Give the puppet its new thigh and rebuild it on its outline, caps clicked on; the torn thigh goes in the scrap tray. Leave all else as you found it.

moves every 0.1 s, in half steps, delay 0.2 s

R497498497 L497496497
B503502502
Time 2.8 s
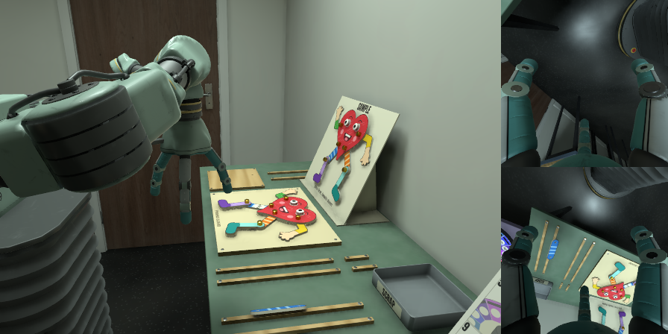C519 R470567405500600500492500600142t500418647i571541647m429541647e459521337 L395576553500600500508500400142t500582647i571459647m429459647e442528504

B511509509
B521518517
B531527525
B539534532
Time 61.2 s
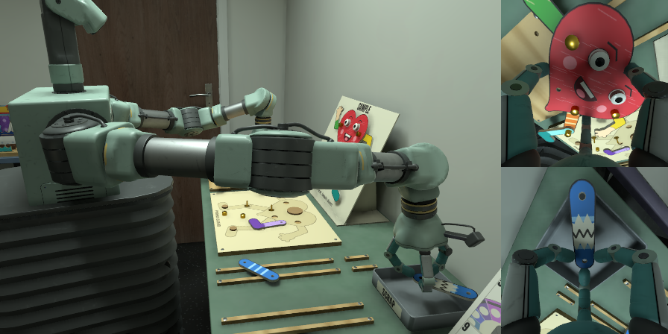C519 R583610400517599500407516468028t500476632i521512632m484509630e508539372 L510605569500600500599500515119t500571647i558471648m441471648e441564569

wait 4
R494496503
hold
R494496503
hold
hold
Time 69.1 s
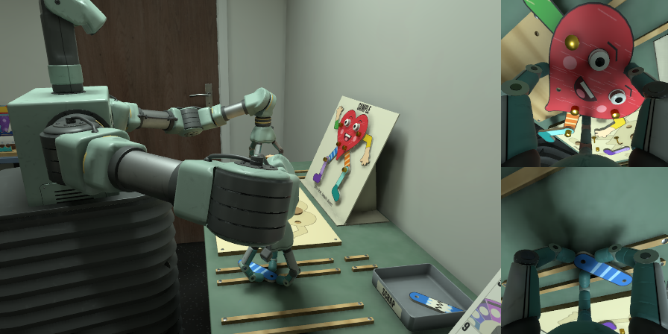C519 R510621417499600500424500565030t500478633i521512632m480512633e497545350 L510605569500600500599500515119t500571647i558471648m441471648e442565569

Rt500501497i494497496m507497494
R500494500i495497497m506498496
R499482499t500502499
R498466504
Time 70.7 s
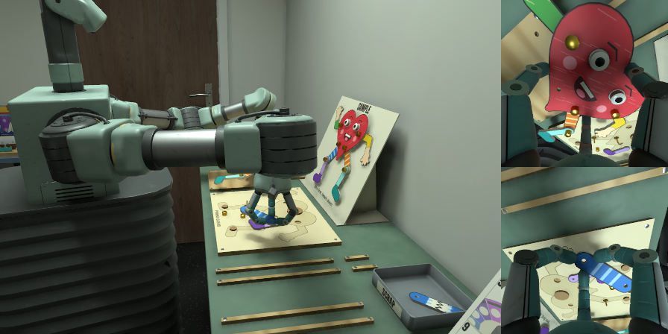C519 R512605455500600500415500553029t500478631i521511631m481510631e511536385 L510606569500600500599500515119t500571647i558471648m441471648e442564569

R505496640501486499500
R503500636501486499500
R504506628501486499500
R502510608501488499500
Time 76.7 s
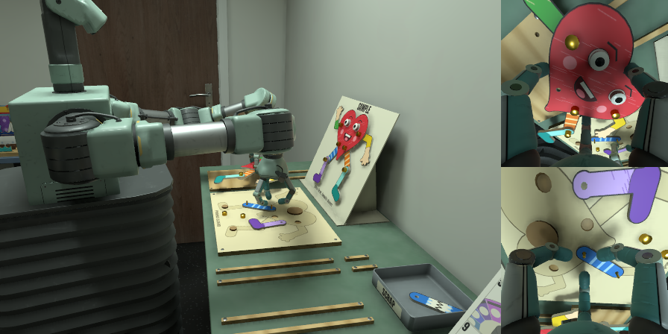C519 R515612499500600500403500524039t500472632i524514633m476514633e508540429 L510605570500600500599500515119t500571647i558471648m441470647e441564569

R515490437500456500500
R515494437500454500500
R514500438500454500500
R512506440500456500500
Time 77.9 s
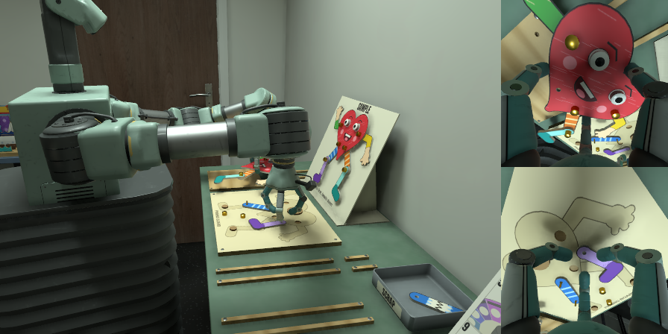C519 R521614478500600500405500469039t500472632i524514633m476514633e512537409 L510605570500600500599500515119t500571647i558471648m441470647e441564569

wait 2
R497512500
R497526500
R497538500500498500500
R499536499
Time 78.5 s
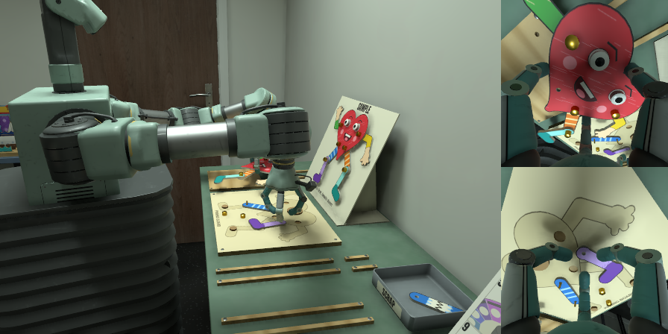C519 R521615478500600500405500469039t500472632i524514633m476514633e512539410 L510605570500600500599500515119t500571647i558471648m441470647e441564569

R499526499
hold
hold
hold
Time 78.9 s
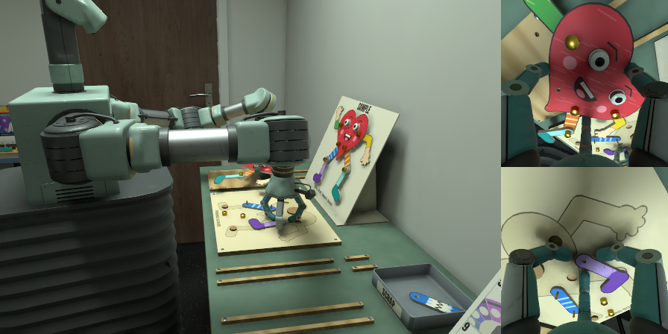C519 R521620478500600500405500468039t500472632i524514632m476514632e512542410 L510605570500600500599500515119t500571647i558471648m441470647e441564569

hold
Rt500509500i493496500m507496500
Rt500512500i490494500m510494500
Rt500511500i490494500m510494500
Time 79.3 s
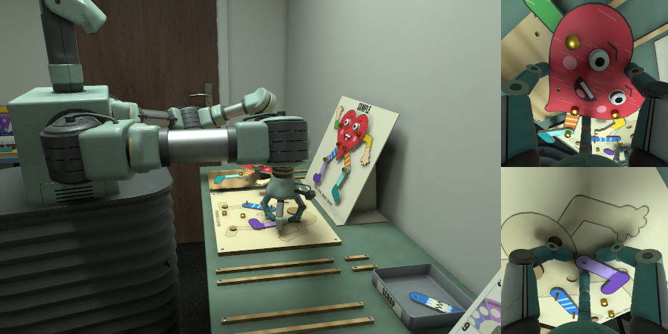C519 R521620478500600500405500468039t500473632i524514632m476514632e512542410 L510605570500600500599500515119t500571647i558471648m441470647e442564569

Rt500499499i499499499m501499499
Rt500499497i496498496m504498496
Rt500501497i494497495m506497495
R500492497
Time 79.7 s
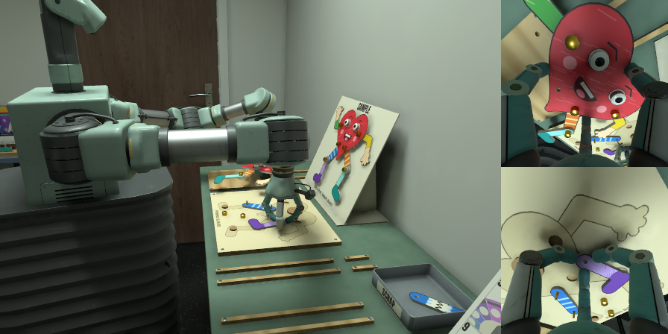C519 R521620478500600500405500468025t500480632i519510633m481510633e512542410 L510605570500600500599500515119t500571647i558471648m441470647e442564569

R499474496i494498497m506498497
R494454503
R485436514500502500500
R468432536
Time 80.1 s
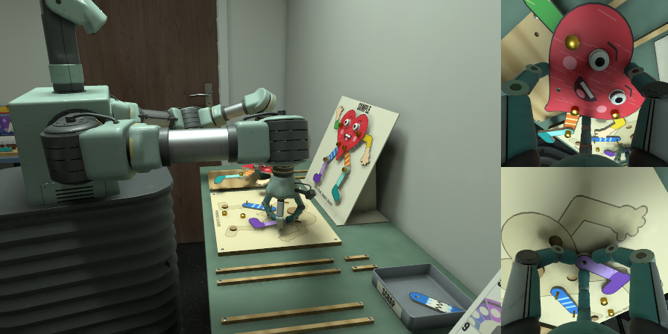C519 R521618478500600500405500469025t500480631i519510631m481510632e512540410 L510606570500600500599500515119t500571647i558471648m441470647e442564569

R447434560500504500500i494499497
R428448584500506500500
R416462597500506500500
R413480603500506500500
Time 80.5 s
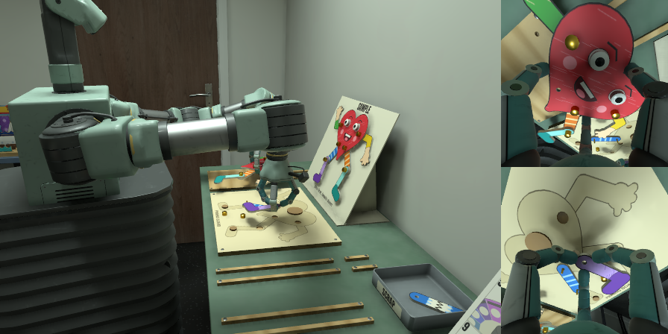C519 R514607486500600500404500470025t500480631i519510631m481510632e511534417 L510605570500600500599500515119t500571647i558471648m441470647e441564569

R416494597501506501500t500501500
R428508584
R445520562501504501500m506499497
R466520537
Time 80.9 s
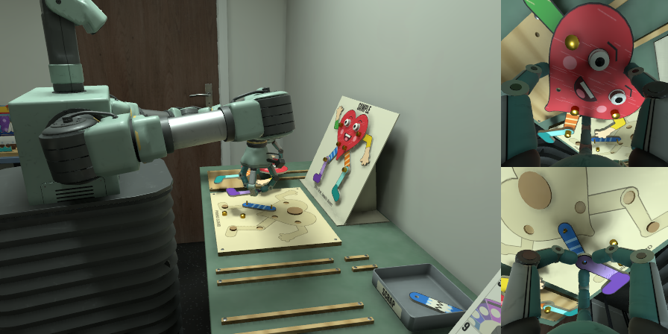C519 R500606503500600500404500474025t500480631i519510631m481510632e506534434 L510605570500600500599500515119t500571647i558471648m441470647e441564569

R482512516
R493504504
hold
hold
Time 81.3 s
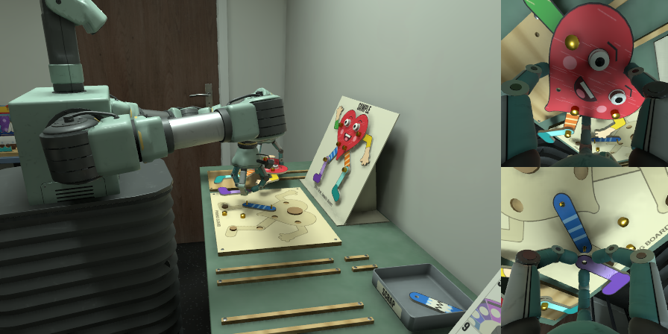C519 R496609508499600500403499475025t500480631i519510631m481510632e504536439 L510605570500600500599500515119t500571647i558471648m441470647e442564569

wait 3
R497504497 Lt501484502i486514500m513509501
R497512497i493499497
R497520497
R497524497
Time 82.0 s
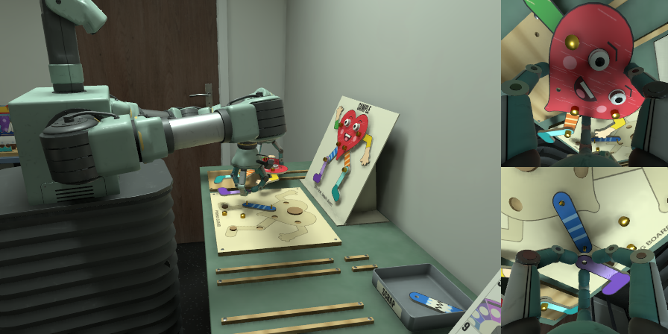C519 R496609508499600500403499475025t500480631i519510631m481510632e504537439 L510605570500600500599500515119t500571647i558471648m441470647e442564569

R497524497
R499522499m507499497
R499520499
R499520499
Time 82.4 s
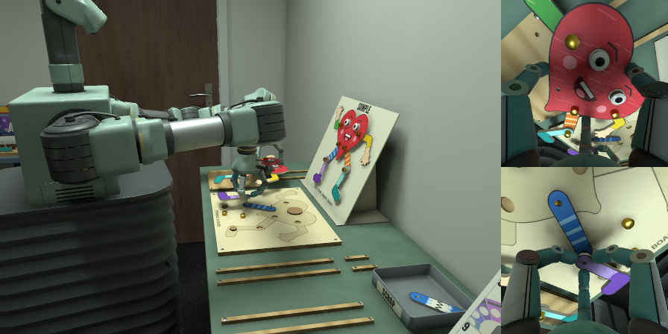C519 R496614508499600500403499475025t500480631i519510632m481510632e504540440 L510605570500600500599500515119t500571647i559471647m441470647e442564569

R499520496m507499496
R499520496
hold
Lt501483502m512510501
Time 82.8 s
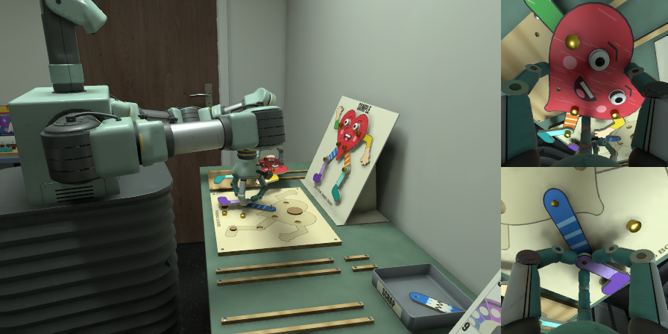C519 R496617508499600500403499475025t500480631i519510632m481510632e504542440 L510605570500600500599500515119t500571647i559471647m441470647e442564569

R499500499
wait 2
Ri493499496
Ri496499498m504499498
Rt500499500i499500500m501500500
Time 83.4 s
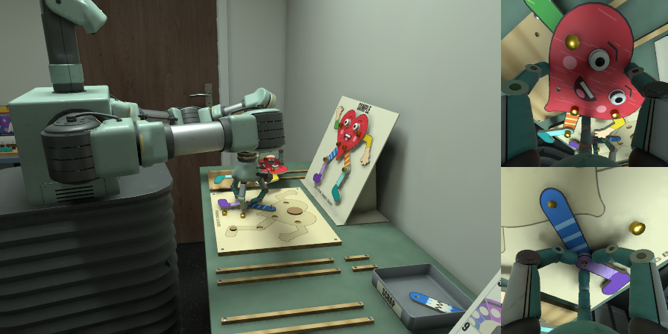C519 R496619508499600500403499475025t500480631i519510632m481510632e504543440 L510605570500600500599500515119t500571647i559471647m441470647e442564569

Rt500498500i501501500m499501500
Rt500497500i503502500m497502500
Rt500497500
Rt500497500
R497488497t500497501i501501501
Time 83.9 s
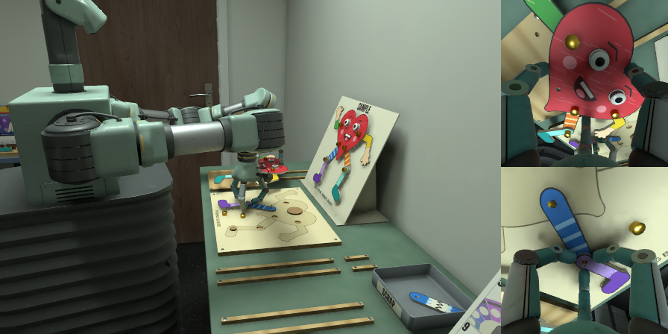C519 R496619508499600500403499475030t500478631i520511632m480511632e504543440 L510605570500600500599500515119t500571647i559471647m441470647e442564569

R497470497i501501501m499501501
R497450494 L499496487
R498436489500506500500 L502496473
R497432476500514500500 L506496451
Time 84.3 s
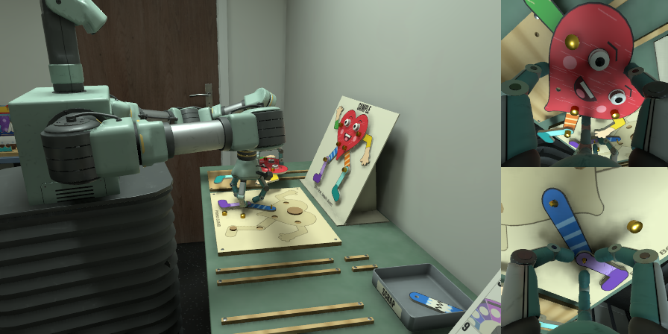C519 R496616508499600500403499475034t500475632i522512632m478512632e504542440 L510605570500600500599500515119t500571647i559471647m441470647e442564569

R496434463500526500500 L510494431
R493442452500536500500 L516494411t501484502i485513501m511511501
R492456445500540500500 L518496396
R491466443500542500500 L521498382
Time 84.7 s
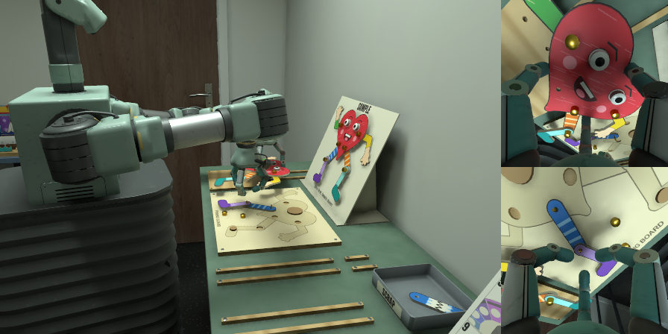C519 R495606505500600500401500484035t500474632i522513633m478513633e505535436 L511606562500600500599500515119t500571647i559471647m441470647e443564568

R491476443500542500500 L522498371
R492482445499542501500 L523498364
R493488449499538501500 L524498361
R493490457499532501500 L522500359e555506424
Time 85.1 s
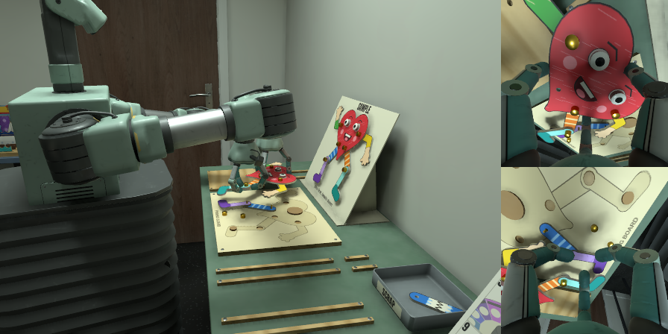C519 R494601496500600501400500508035t500474632i522513633m478513633e508532428 L515606543500600501599500515119t500571647i559471648m441471647e448564563

R494494467500526500500 L524502361
R495496477499518499500 L522502365
L522504376
L518504390
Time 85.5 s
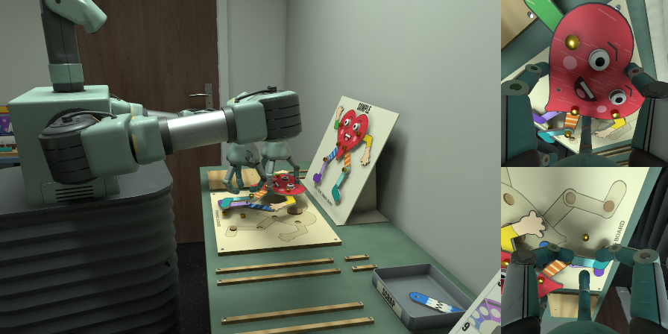C519 R494600489499600501403499526035t500474632i522513633m478513633e510532422 L520607520500600501599500515119t500571647i558471648m441471647e457564552

R497498497500500500500 L515506407
L511506424
L509508442
L504508461
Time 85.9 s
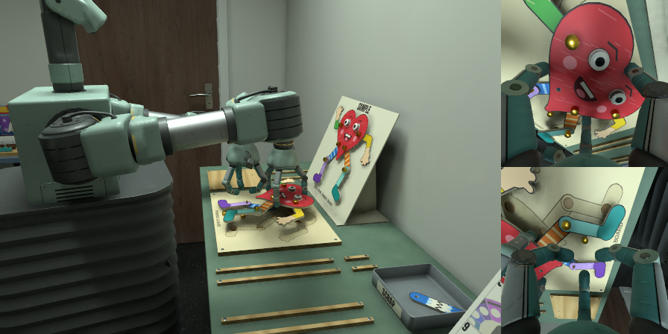C519 R493600488500600500404500528035t500474632i522513633m478513633e510532421 L523608502500600501599500515119t500571647i558471648m441471647e464564540

hold
hold
hold
hold
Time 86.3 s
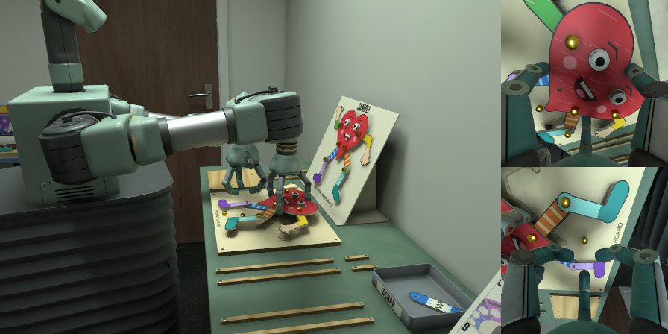C519 R493600488500600500404500528035t500474632i522513633m478513633e510532420 L524610496500600501599500515119t500571647i558471648m441471647e466565533

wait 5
R497498503 L496498501
hold
hold
hold
hold
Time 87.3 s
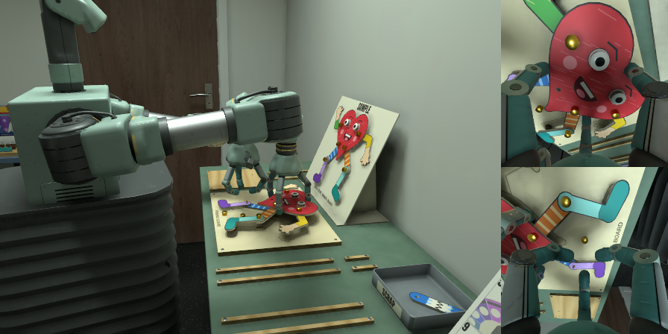C519 R493600488500600500404500528035t500474632i522513633m478513633e510532421 L524610496500600500599500515119t500571647i558471648m441471647e466565534

L499500501500498500500
L499504501
L499510501
L497512500500498500500
L497514500
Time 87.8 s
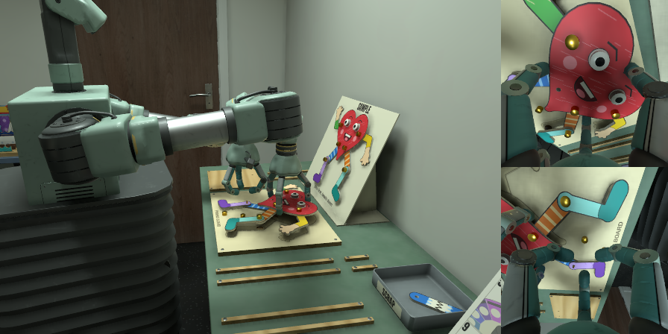C519 R493600488500600500404500528035t500474632i522513633m478513633e510532421 L524610496500600501599500516119t500571647i558471648m441471647e466565534

L497512500
L497510500
L497508500
L497506500499502499500
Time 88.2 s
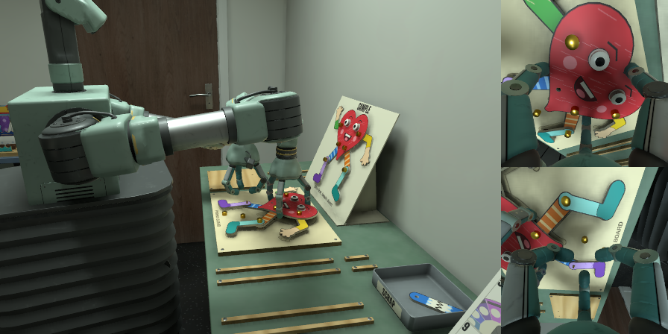C519 R493600488500600500404500528035t500474632i522513633m478513633e510532421 L524613497500600501599500517119t500571647i558471648m441471647e466567533

L497502497499504499500
L496502498
L496504498500502500500
L497504500t501484502m512510501
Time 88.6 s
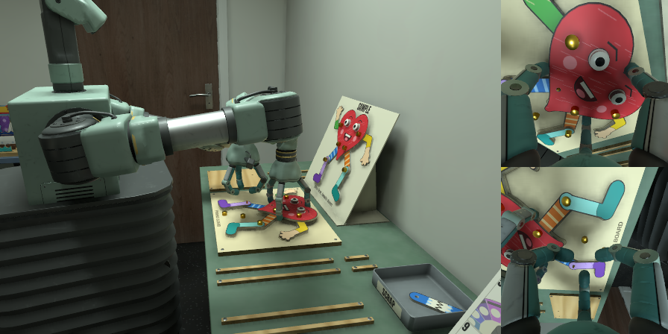C519 R493600488500600500404500528035t500474632i522513633m478513633e510532421 L524615497500600500599500516119t500571647i558471648m441471647e465569533

hold
hold
hold
hold
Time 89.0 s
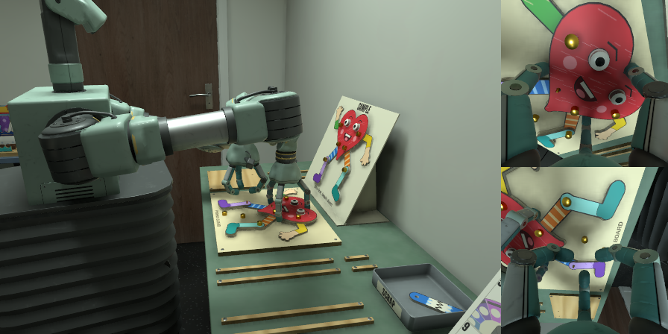C519 R493600488500600500404500528035t500474632i522513633m478513633e510532421 L524616496500600500599500515119t500571647i558471648m441471647e465569533

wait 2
Rt500501500i499500499m501500499 Lt501492502i493507501m506505501
Rt500503499i496498498m504498498 Lt500501500i500500501m500500501
Rt500504500i497498500m503498500 L499498499t500501500i501499500m499499500
Rt500501500i499499500m501499500 Lt500502500i502499500m498499500
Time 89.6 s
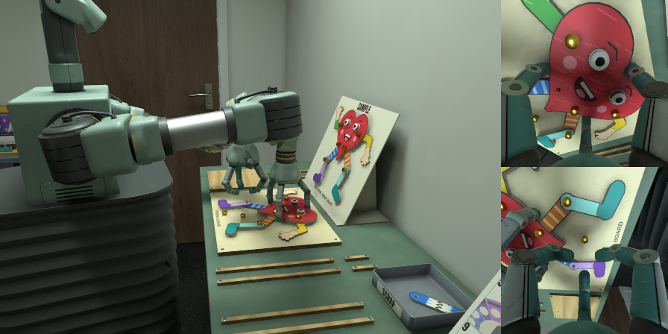C519 R493600488500600500404500528034t500475632i522513632m478512632e510532421 L524616496500600500599500515120t500572647i559471648m441470647e465569533

Rt500502500i497498499m503498499 Lt500503500i503499500m497499500
Rt500499500i500500501m501500500 L497494500500498500500t500507499i507495500m492495500
Rt500501499i497498499m503499499 L496482498i507493499m493493499
Rt500501501i500500501m500500501 L497468500t500503499i505494499
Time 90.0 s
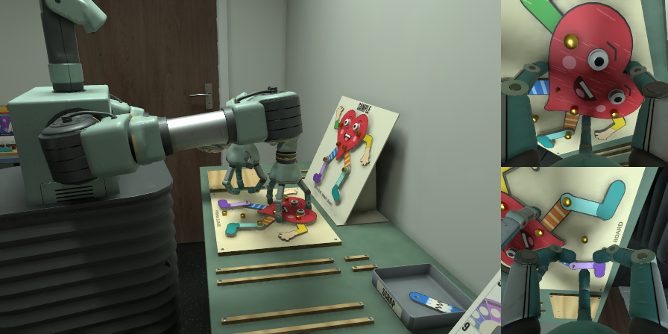C519 R493600488500600500404500528027t500478632i518511631m482510631e510532421 L524616496500600500599500515128t500576647i562469648m437468647e465569533

Rt500501500i498499499m501499500 L497458500i502496499m499496500
Rt500501501i501501501m499500501 L494452503t500499500
L490444515m500499500
L482438536i500499500
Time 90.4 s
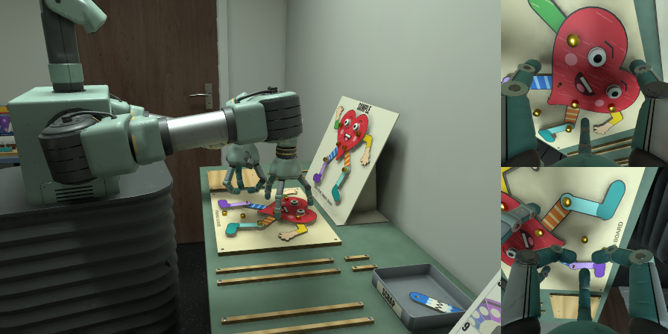C519 R493600488500600500404500528025t500479632i517510632m483510632e510532421 L524612496500600500599500516142t500580646i568462647m431461647e466567533

L469440570e481468562
R497500500 L458446596e464476582
R497512500 L450458617500502500500
R497528500 L446466627
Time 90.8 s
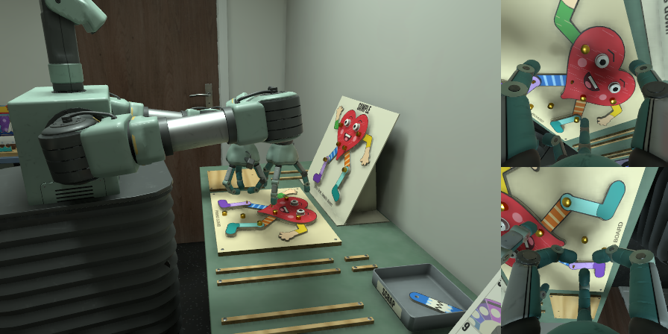C519 R493600488500600500404500528026t500479633i518511632m482510632e510532421 L521603503500600500599500516142t500579646i568461647m432461647e465560539

R497546497 L444476631
R497556497 L443480629
R497554497 L446486624
R497544497 L450488614
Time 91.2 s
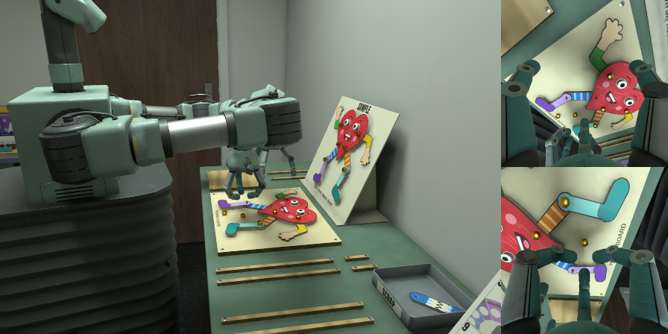C519 R493606488500600500404500528026t500479633i518511632m482510632e510536421 L512597527501600500599499515142t500579646i568461647m432461647e452557560

R497526497 L458492593e449510548
R499512499 L469494570
L480496540
hold
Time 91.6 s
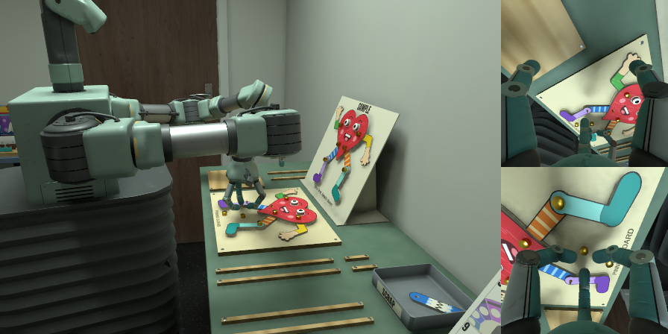C519 R493612488500600500404500528026t500479633i518511632m482510632e511541421 L505596544500600500599500515142t500579646i568461647m432461647e442557570

hold
hold
hold
hold
hold
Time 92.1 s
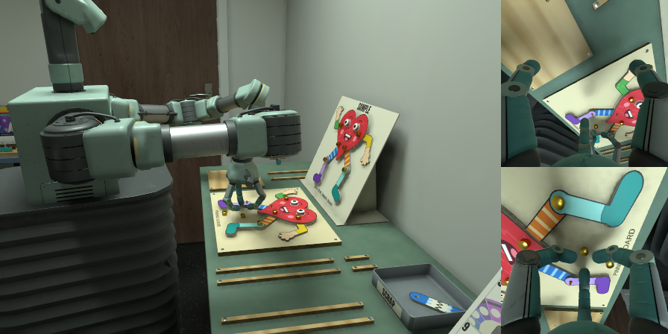C519 R493613488500600500404500528026t500479633i518511632m482510632e511541421 L503596546500600500599500515142t500579646i568461647m432461647e441558571

hold
hold
L500496494
R499496496
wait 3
R499498499
